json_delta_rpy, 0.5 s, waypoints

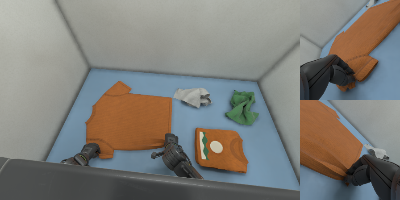R 312 -63 814, 1 0 -100, 100 -1 1, 0, tips 13 32 105, 18 43 106, 3 44 106, -11 38 102, -23 40 92. L 228 285 814, 0 0 -100, -100 1 0, 0, tips 10 -33 105, 18 -42 105, 1 -43 105, -11 -38 102, -23 -39 92. Base. Head 6 57. Camera 118 8 1527, 54 5 -84, 10 -100 0

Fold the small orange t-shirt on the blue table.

{"right": {"position": {"x": -0.1, "y": -1.5, "z": -2.3}, "rotation": {"roll": -0.1, "pitch": 0.2, "yaw": 0.0}, "thumb": {"thumb_x": 3.8, "thumb_y": 36.3, "thumb_z": -20.6}, "index": {"index_x": -3.0, "index_y": -20.1, "index_z": -10.4}, "middle": {"middle_x": 1.3, "middle_y": -10.8, "middle_z": -5.8}, "ring": {"ring_x": 0.0, "ring_y": 0.4, "ring_z": -0.3}, "little": {"little_x": 0.6, "little_y": 0.7, "little_z": -0.1}}, "left": {"position": {"x": 0.1, "y": 0.2, "z": -2.2}, "rotation": {"roll": 0.0, "pitch": 0.1, "yaw": 0.0}, "thumb": {"thumb_x": 6.8, "thumb_y": -34.7, "thumb_z": -20.1}, "index": {"index_x": -2.5, "index_y": 17.4, "index_z": -9.0}, "middle": {"middle_x": 2.8, "middle_y": 10.2, "middle_z": -5.2}, "ring": {"ring_x": 0.2, "ring_y": -0.6, "ring_z": 0.7}, "little": {"little_x": 0.1, "little_y": 0.0, "little_z": 0.0}}, "base": {"forward": -0.1, "left": 0.1, "turn_left": 0.0}}
